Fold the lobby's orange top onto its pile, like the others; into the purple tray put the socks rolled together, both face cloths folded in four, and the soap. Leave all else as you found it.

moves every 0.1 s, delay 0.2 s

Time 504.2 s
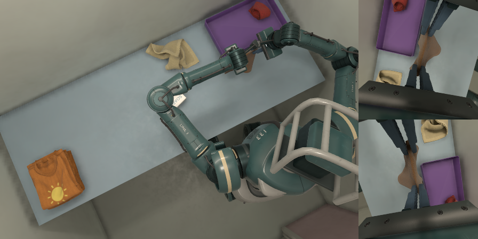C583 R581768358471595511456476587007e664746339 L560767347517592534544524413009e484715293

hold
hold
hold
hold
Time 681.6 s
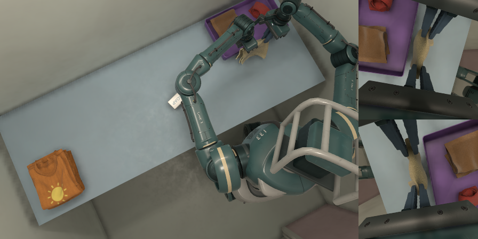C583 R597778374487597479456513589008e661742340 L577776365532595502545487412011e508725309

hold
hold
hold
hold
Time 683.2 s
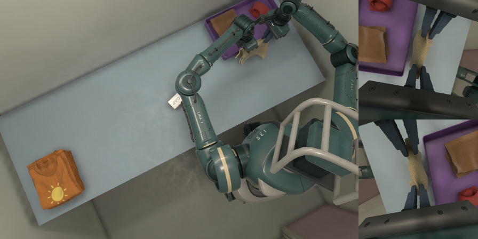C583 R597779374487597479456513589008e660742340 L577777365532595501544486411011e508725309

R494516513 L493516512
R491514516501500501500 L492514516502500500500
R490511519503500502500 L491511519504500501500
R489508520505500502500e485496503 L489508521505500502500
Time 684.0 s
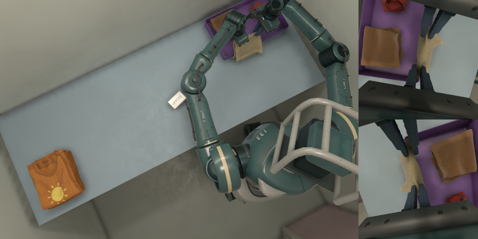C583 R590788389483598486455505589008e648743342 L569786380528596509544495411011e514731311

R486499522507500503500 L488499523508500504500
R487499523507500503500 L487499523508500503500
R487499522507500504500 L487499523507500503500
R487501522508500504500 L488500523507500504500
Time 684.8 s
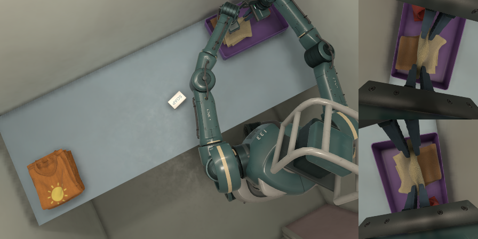C583 R579789409473596506455482587008e632740341 L558787399518594529544519412011e522733313

R492511515508500504500 L492511515508500504500
R492514513508500504500 L493514513507500504500e503504499
R493515511507500505500 L494516511507500503500
R494517508507500504500 L496516509507500503500
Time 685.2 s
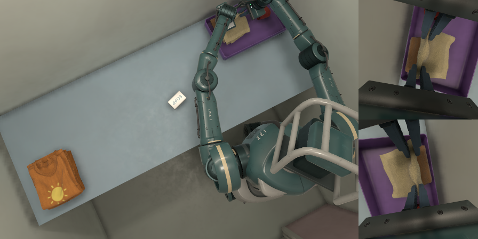C583 R575793415468593517456469585008e630743340 L554792406513591539542531415010e524735313

R496516507506501503500 L496517507506500503500
R497514505505501503500 L497514505505500502500
R498510504504500503500 L498511503504500502500
R499506502 L499506501
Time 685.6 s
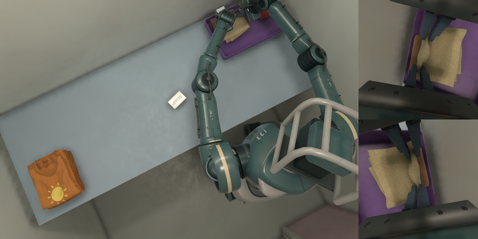C583 R573800418463590525459460582008e631748340 L553799409509588547541540418010e524739313

R500502501501500500500
hold
hold
hold
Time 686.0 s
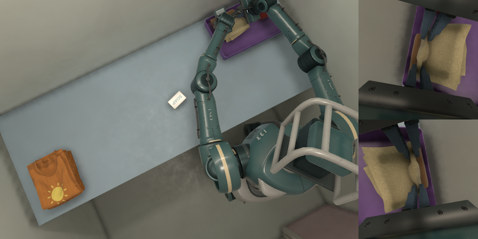C583 R573802419463589527459458581008e632749340 L552800409508587549540542419010e523740312

R500501500500500500521 L500500501500500500518
R500501501
R500501501 L500500501500499499500
hold
L500500501
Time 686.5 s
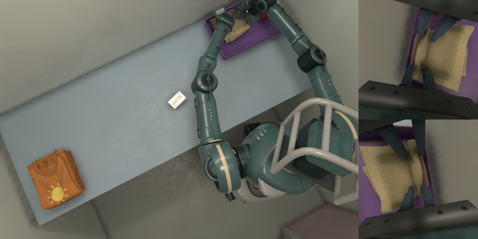C583 R573802419463589527459458581028e631749340 L552800410508587549541542419028e524740312

hold
hold
hold
R501501500 L500501500
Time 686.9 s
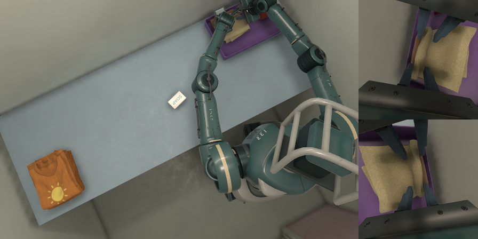C583 R573802419463589527459458581028e632749340 L552800410508587549541542419028e524740313

R501503500 L501502500
R501504500500501499500 L502504500
R501505500 L502505501499500500500
R500506500 L502505501
R501507500499500500500 L502505501
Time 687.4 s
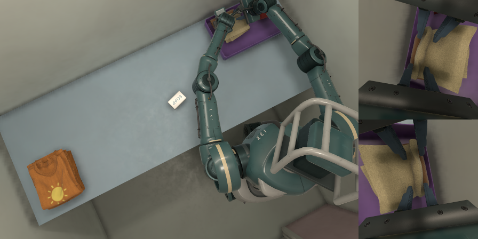C583 R574803419464589528459458581028e631750339 L553802410508587549541541419028e526741313

R501506500 L502505501
R500505500 L502505501499501500500
R500504500
L501502500
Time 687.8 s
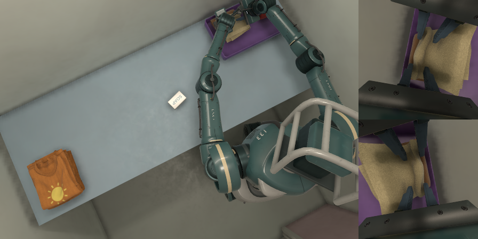C583 R574805419463589527459459582028e630750339 L554804410509587548541541418028e529743313

R500500500 L500500500
hold
hold
hold
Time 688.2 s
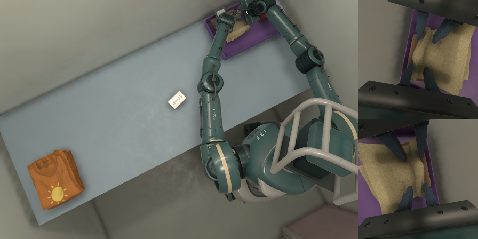C583 R574805419463589527459459582028e630750339 L554804410509588547541540418028e530743313

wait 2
R501502498 L500503499
R502503496 L501505497
R503503494 L502505496
R504502493 L503503494
R505502491 L504501493
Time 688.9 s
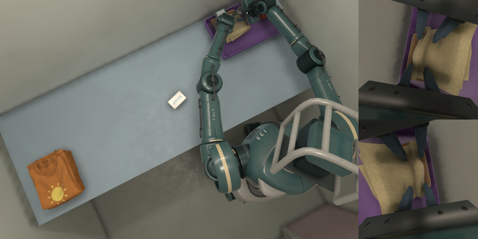C583 R574805418463589527459459582028e634751339 L554805409509588548541540418028e528743313

R505502491 L504501492
R506502491 L505502491
R506502491 L505502490
R505502491 L505502490
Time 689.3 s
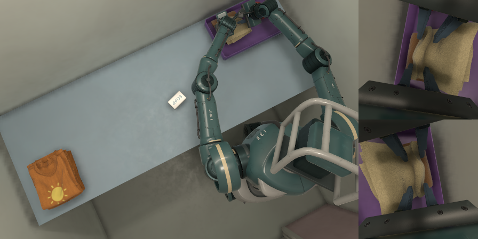C583 R576805415463589527459459581028e641753339 L556805406509587548541541418028e522741312

R504502491 L505502490
R504502493 L503502492
R503501495 L503502494
hold
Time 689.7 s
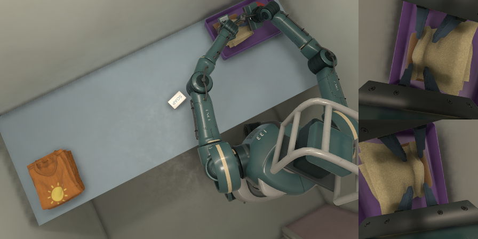C583 R578806411463589527459459582028e646755339 L558805402509587548541541418028e518740312

hold
hold
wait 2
R500491501499500499500 L499490500499499500500
R501479501497500498500 L498477500497499499500
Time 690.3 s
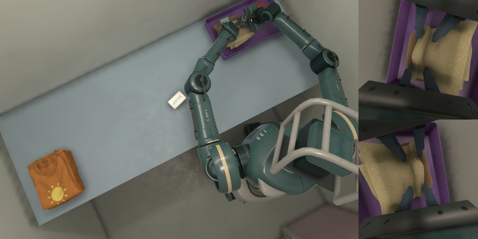C583 R578806410463589527459459582028e647755339 L559805401509587548541541418028e517740311

R504466499495500497500 L497464497496500498500
R507460496494500497500e498488502 L497458492494500497500e491475498
R512461491494500497500e506477505 L498459484493500496500
R516467488494500496500 L499465479494500497500
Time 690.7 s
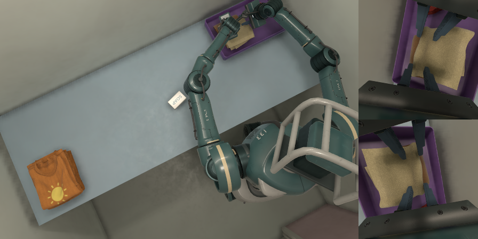C583 R580795410466592522458465584029e646749341 L558794400510589544542536417028e515732311

R516474488495500497500 L499474479495500498500
R512484489496500498500 L499483482496500498500
R507491495 L499492490
R502497498
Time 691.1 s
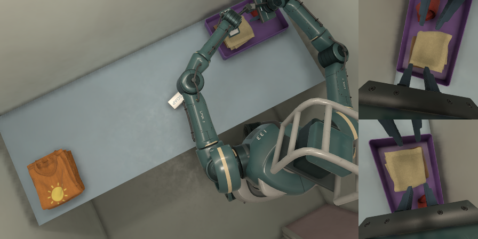C583 R585782405470594514457473586029e651742342 L557780392514592536543527414028e508724309

hold
L500500501
hold
B499505501
